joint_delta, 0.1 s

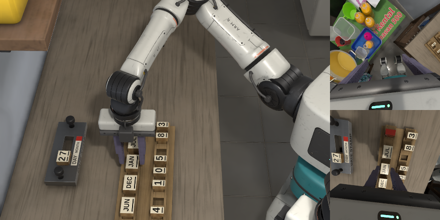R joints 1 119 -7 110 -64 76 -25, 354 -456 61, 0 0 -100, -64 77 0, 41. L joints 144 10 -116 68 143 -100 50, 437 60 288, 0 0 -100, 0 -100 0, 128. Torso joints 211. Base. Camera 825 111 1072, -48 -46 -75, -67 74 -2

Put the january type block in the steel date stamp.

R491491492508484483506499 L500500500500500500500500
